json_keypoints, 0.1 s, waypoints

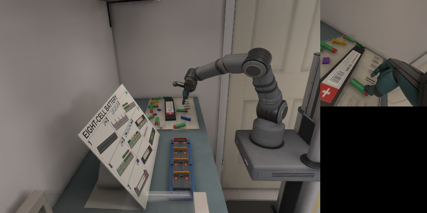R 436 -239 930, 24 -4 -97, -17 -99 0, 15, tips 13 20 104, 13 59 105, 5 36 63. Base. Camera 461 853 1389, 9 -91 -41, -100 -8 -6
{"arm": {"points": [407.2, -233.7, 1046.3, 438.8, -221.4, 929.9, 432.9, -256.1, 929.9], "thumb": [12.8, 19.8, 104.1], "index": [13.1, 58.7, 105.4], "middle": [5.3, 36.4, 62.5]}, "base": [0.0, 0.0, 0.000]}

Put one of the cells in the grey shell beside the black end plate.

{"arm": {"points": [416.2, -231.7, 1038.9, 448.0, -219.7, 922.5, 441.5, -254.5, 922.5], "thumb": [12.7, 19.7, 104.1], "index": [12.6, 58.1, 105.5], "middle": [5.3, 36.5, 62.8]}, "base": [0.4, 0.3, 0.000]}
